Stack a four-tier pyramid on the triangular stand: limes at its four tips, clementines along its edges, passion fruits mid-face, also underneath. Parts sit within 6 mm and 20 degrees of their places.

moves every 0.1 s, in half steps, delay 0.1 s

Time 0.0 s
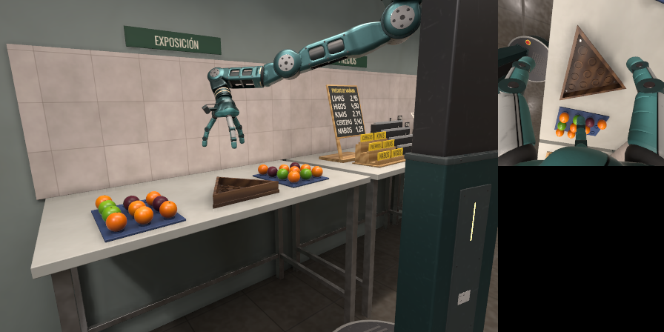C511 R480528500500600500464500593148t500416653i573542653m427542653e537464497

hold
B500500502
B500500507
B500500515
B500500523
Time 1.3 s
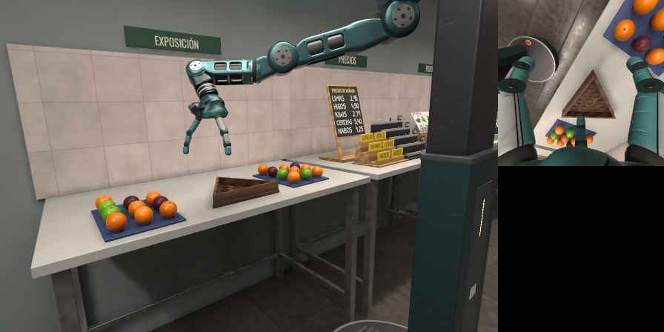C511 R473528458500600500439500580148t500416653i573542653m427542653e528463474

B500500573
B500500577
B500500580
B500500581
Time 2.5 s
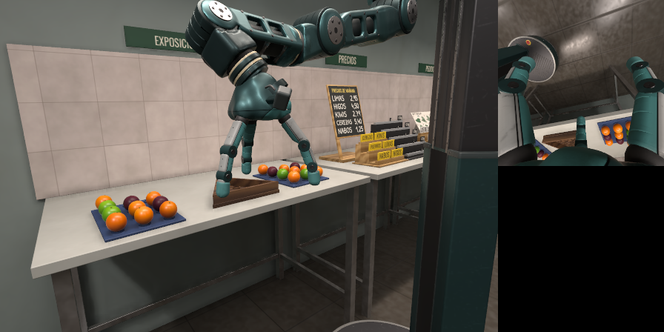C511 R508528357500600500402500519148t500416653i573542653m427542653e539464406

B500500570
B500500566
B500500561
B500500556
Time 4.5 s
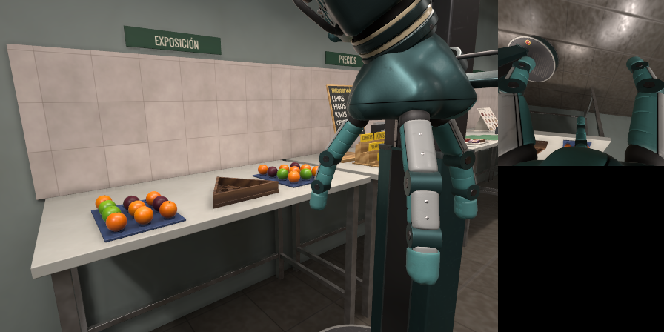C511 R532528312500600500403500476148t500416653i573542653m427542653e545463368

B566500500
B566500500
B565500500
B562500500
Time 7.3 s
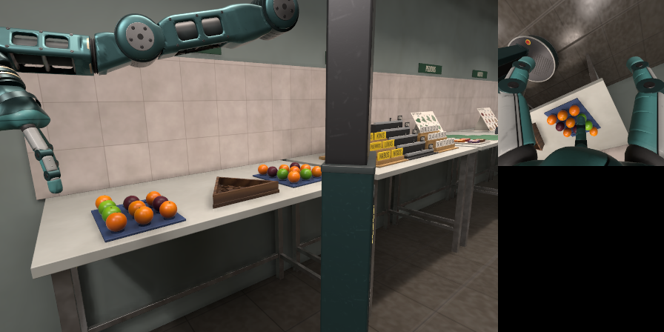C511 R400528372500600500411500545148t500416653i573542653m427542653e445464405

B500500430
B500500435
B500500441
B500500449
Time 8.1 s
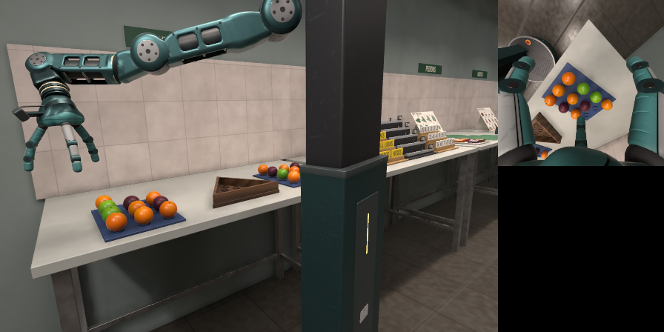C511 R388529420500600500430500572148t500416653i573542653m427542653e441464438

R502498496 B500500492
hold
hold
hold
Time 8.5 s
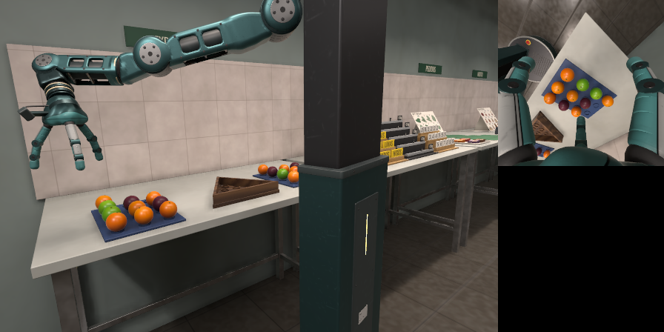C511 R388528423500600500432500573148t500416653i573542653m427542653e441465441

hold
R495506511502510502500t500501500i499500500m501500500
R491514523504520501500t500507500i494497500m506497500
R488520534506528501500t500512500i490494500m510494500
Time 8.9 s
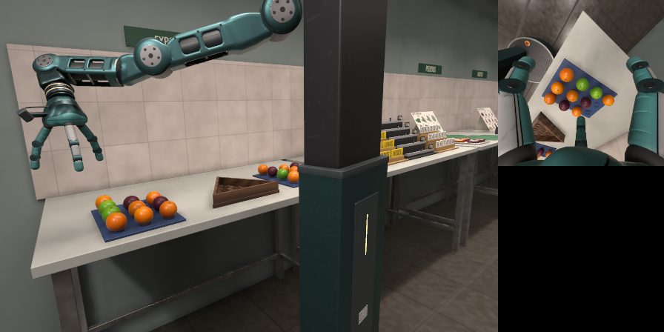C511 R387529425499600501436499577148t500417653i572542653m428542653e441466442

R487522538508532503500t500511500i490494500m510494500
R487524540508536503500t500508500i491495500m509495500
R489524540508536503500t500505500i491495500m509495500
R491522539506536503500t500505500i491495500m509495500
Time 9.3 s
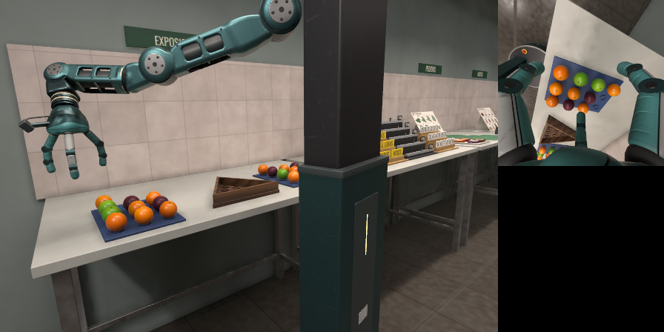C511 R384534433499600507457493590121t500430653i559534653m441534653e443470446

R493522539506536503500t500506500i491495500m509495500
R493522539504538503500t500507500i491495500m509495500
R493520537504538503500t500508500i490494500m510494500
R494518535502536504500t500508500i490494500m510494500
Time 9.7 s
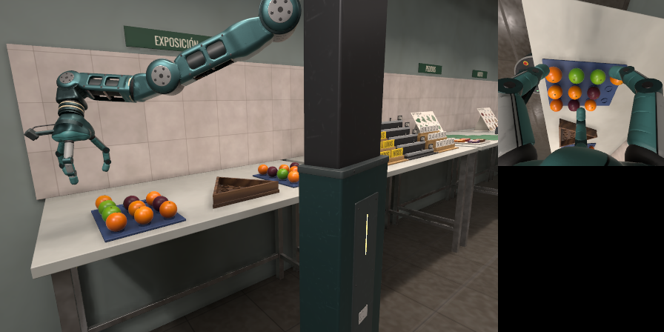C511 R382539442500599511484489598099t500438653i548528653m452528653e445477450

R498518534500536502500t500508500i490494500m510494500
R498518534500538502500t500508500i490494500m510494500
R498518532500538504500t500508500i495497500m505497500
R500518530500536504500t500510500i496498500m504498500
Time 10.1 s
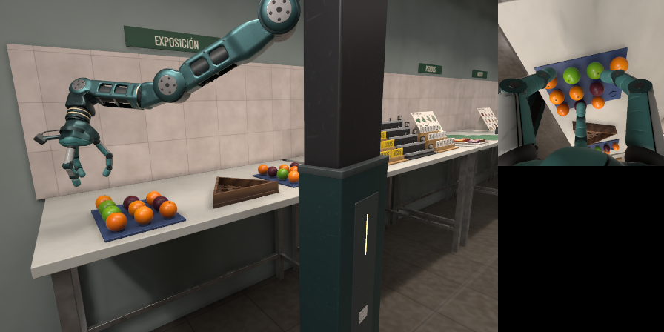C511 R382543449502599512512488598073t500449653i536521653m464521653e448482454

R502516532498536502500t500511500
R502514530496536502500t500503499i494496498m506496498
R501514528496536502500t500502500i499499500m501499500
R501514528495536505500t500503500
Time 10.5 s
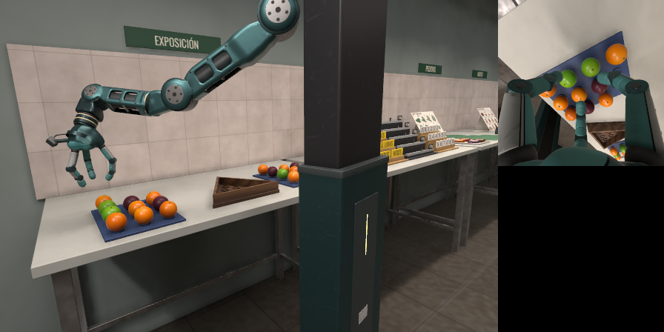C511 R382546456503599510539490591060t500458652i532518652m468518652e452488457

R503514528495536505500
R503512526495536505500
R503510524493536505500
R503508522492534503500
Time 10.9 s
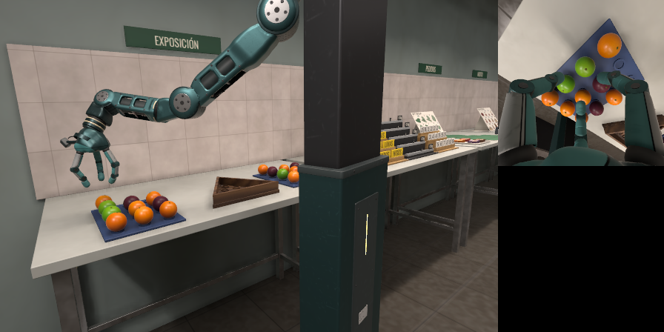C511 R382549461502600504563496577060t500461653i533519653m467519653e457494460

R502506518492528503500
R501504512496516502500
hold
hold
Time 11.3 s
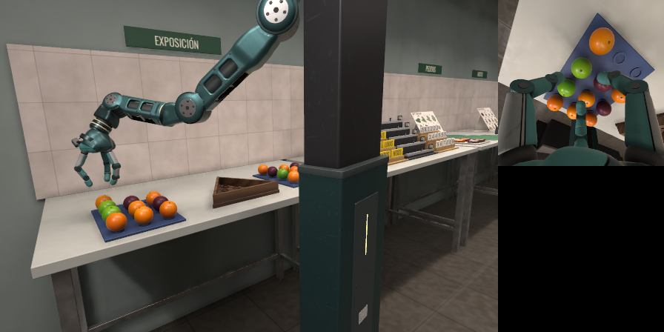C511 R383550465500600500576500565060t500461653i533519653m467519653e460498462

hold
R500506500
R500520500e500518500
R500534500e500536500
R500542500e500544500
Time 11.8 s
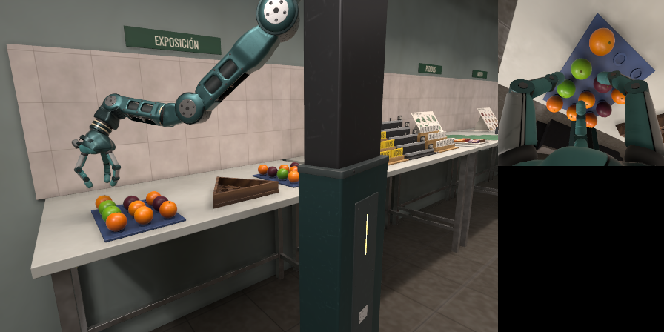C511 R383552465500600500575500566060t500461653i533519653m467519653e460499462

R498542500e500542500
R500536500e500540500
R500520500e500524500
hold
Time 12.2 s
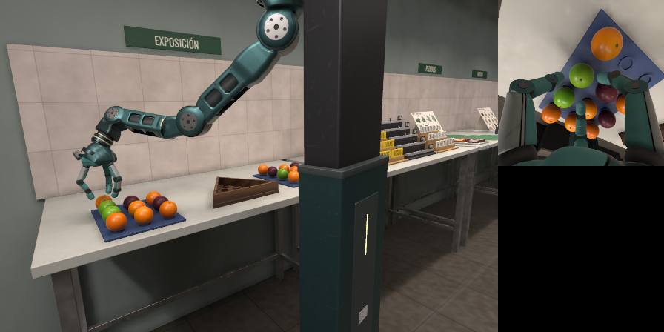C511 R382561465500600500575500566060t500461653i533519653m467519653e460508462

R500498500
hold
hold
R500504500
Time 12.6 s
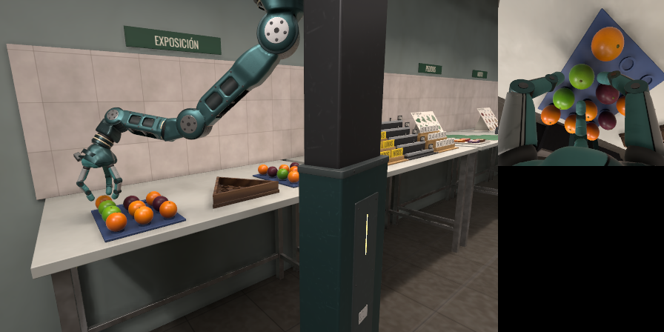C511 R382562465500600500575500566060t500461653i533519653m467519653e460509462

R502516500
R502528500
R502532500
R500532500t500503500i497498500m503498500
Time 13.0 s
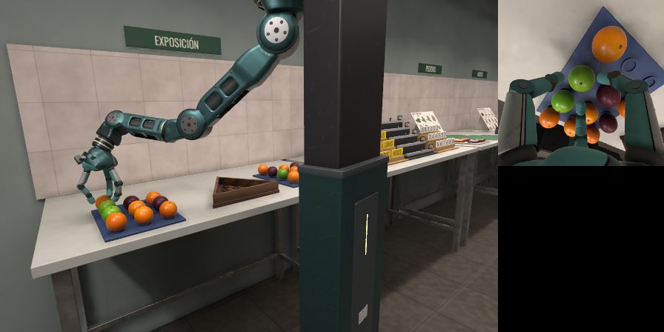C511 R383565465500600500575500566060t500461653i533519653m467519653e460509462

R500524500t500506500i495497500m505497500
R500514500
Rt500506500i495497500m505497500
Rt500506500i499500500m505497500
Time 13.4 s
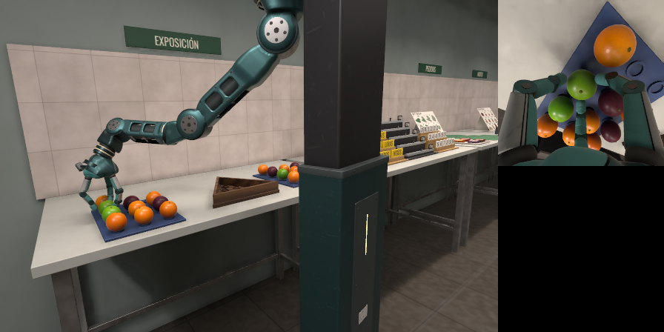C511 R383570465500600500575500566051t500466653i529517653m471517653e460509462

Rt500506500m501500500
R500502500t500503499i494497498m505497498
Rt500505497i489494496m509495496
Rt500509496i485492495m514492495
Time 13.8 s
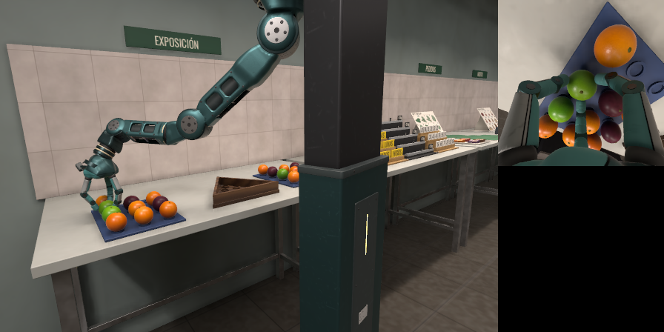C511 R383570464500600500575500566047t500470653i529517653m472516653e460509462

R502498500m513493495
R502486500
R504470503i488493496
R518450516500506502500
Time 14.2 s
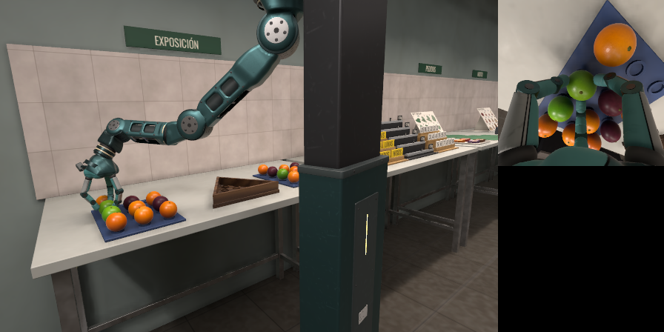C511 R383570465500600500575500566045t500470652i527516652m473515652e461510462

R534434528500512502500
R551436540500522502500
R562448549502530502500
R569464552502534502500
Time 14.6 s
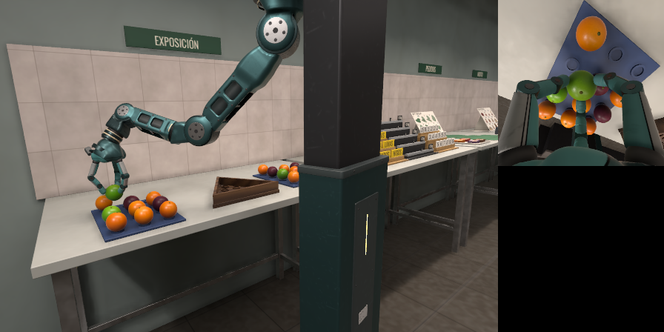C511 R390557470498600500581501559045t500470652i527516653m473515652e467516463

R569474552502536502500
R569480552504538500500
R569482552504538500500
R569488552504536501500
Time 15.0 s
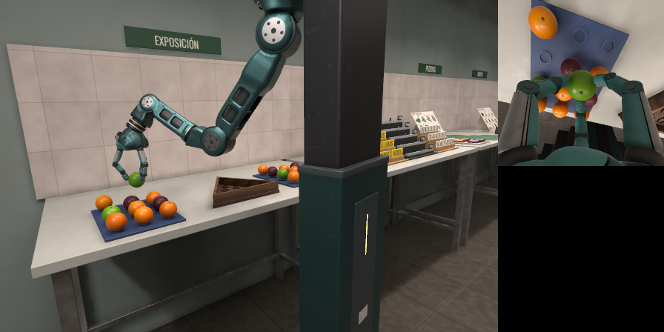C511 R405551482497600503594502535045t500470652i527516653m473515652e478524465

R569492554504536501500
R569492554502536502500
R569494552502536502500
R571498552504536501500
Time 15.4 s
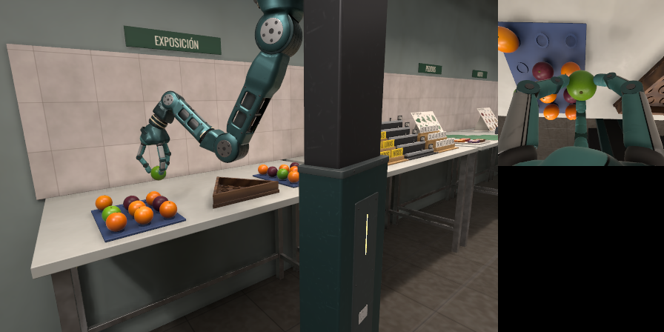C511 R420548493496600506600503508045t500470652i527516653m473515652e488529466

R571498552504536501500
R571500552504536501500
R571502552502536502500
R571504552502536502500
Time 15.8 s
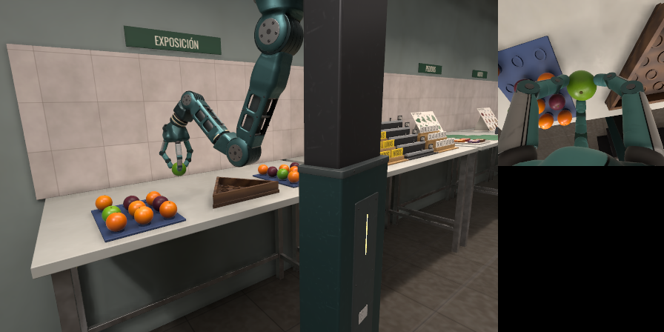C511 R435548505496599509598505480045t500470652i527516653m473515652e497533466

R571506552504536501500
R571510550504536501500
R569512550504538501500
R569516552504538501500
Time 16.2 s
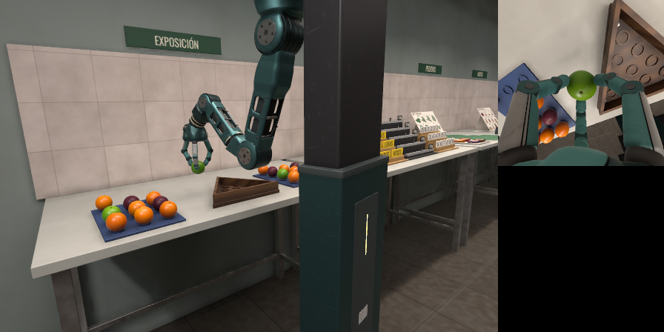C511 R451550516497599512589508455044t500470652i527516653m473515652e505535465

R569522550502534502500
R569532554502530502500
R565544554504526500500
R546552545504518500500
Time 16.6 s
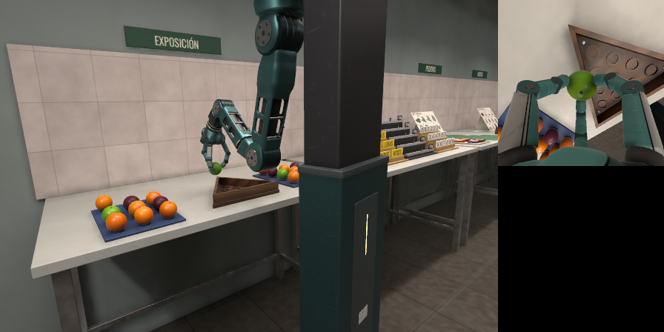C511 R466555528499599514574510433044t500470652i527516653m473515652e512537464

R524556533502508500500
R509544521
R499530510
R497520504
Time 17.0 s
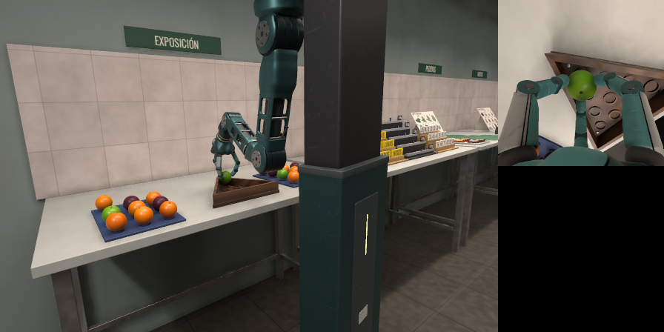C511 R473566536500599515567511427044t500470652i527516653m473515652e515537462

R497514504t500506498i491495497m509496497
Rt500502499i497498499m503498499
Rt500499500i501500500m499500500
Rt500499500i501501500m499501500
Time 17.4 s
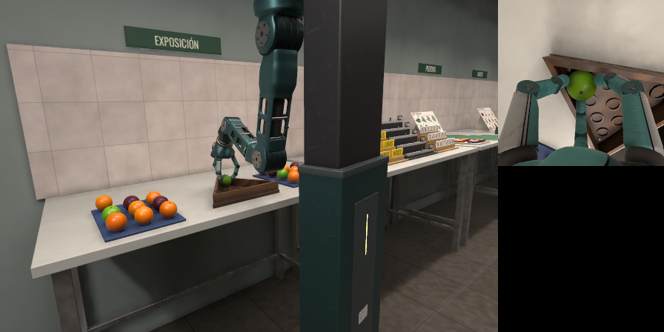C511 R473569537500599515568511427045t500470652i528516653m473516652e515537462

Rt500498500i501501500m499501500
Rt500498500i502501500m498501500
Rt500497500i502501500m498501500
hold
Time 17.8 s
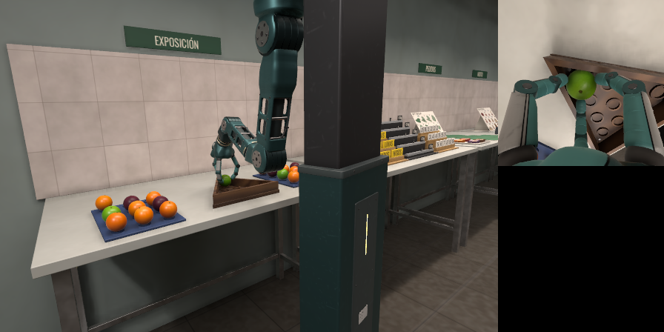C511 R472569537500599516568511427052t500467652i530517653m470517653e515537462

hold
Rt500499500
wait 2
R502488500
R502472502t500497500i502501500m498501500
R510456513t500495500i504502500m496502500
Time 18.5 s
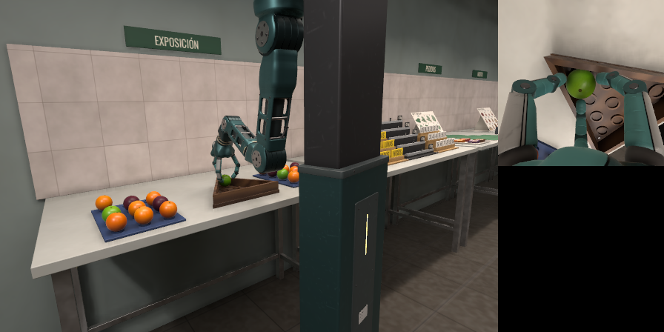C511 R473567537500599516568512427054t500465652i531518653m469518653e515537462

R522450528498500500500t500496500
R538458550494502501500
R553472570492502499500
R560488581492502499500
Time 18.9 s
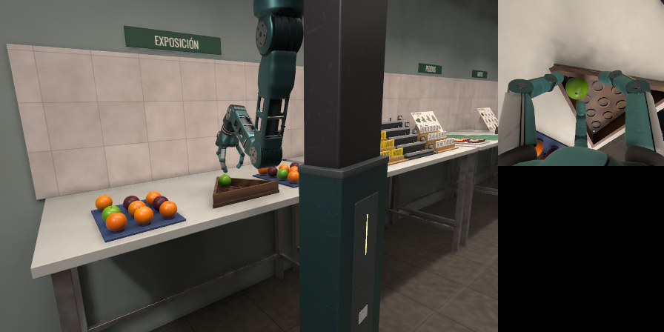C511 R479558545500599513567510427063t500460652i535520653m466520653e513535470

R563500583494500501500
R563508583494500501500
R562510581494502501500
R560512581494502499500
